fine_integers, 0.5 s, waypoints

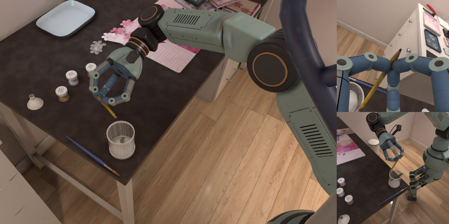R 356 516 1118, -64 68 -36, 73 69 2, 3, tips 0 -12 132, 7 4 133, -7 5 133. Camera -98 486 1685, 56 -19 -81, -22 -97 8
35595,51573,111816,-7740,-18207,-5533,322,0,-1237,13231,688,449,13276,-665,488,13268

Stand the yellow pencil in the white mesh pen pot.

33425,52633,111777,-7021,-17125,-5599,13,0,-645,12842,-206,-52,12578,138,-112,12569
